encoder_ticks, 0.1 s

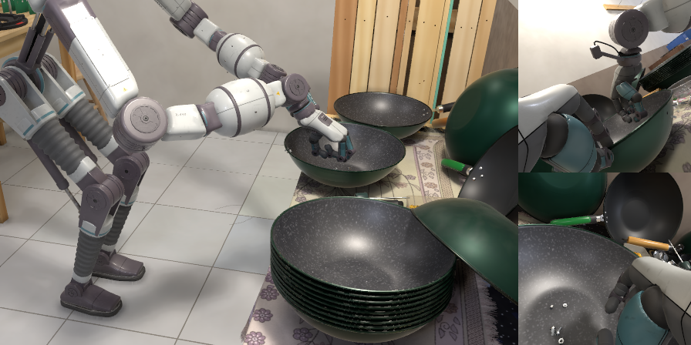R joints 65 17 -54 86 6 -71 72, 802 20 623, 6 18 -98, 96 -28 1, 13, tips 24 35 133, 26 82 135, 8 54 93. L joints 42 51 -41 97 -22 13 66, 699 195 656, 49 -46 -74, -54 51 -67, 0, tips 22 -54 151, 30 -71 153, 6 -72 154. Torso joints 393. Base. Camera 923 -1478 1347, -20 87 -46, 97 23 2
2790,2244,1439,3031,2120,1236,2871,13,24,35,133,26,82,135,8,54,93,2528,2626,1582,3148,1800,2193,2802,0,22,-54,151,30,-71,153,6,-72,154,393,0,0,2048

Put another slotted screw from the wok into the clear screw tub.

2771,2188,1438,2962,2064,1269,2944,13,24,35,133,26,81,135,8,54,92,2526,2624,1584,3146,1800,2196,2801,0,23,-69,145,30,-55,146,6,-67,151,393,0,0,2048
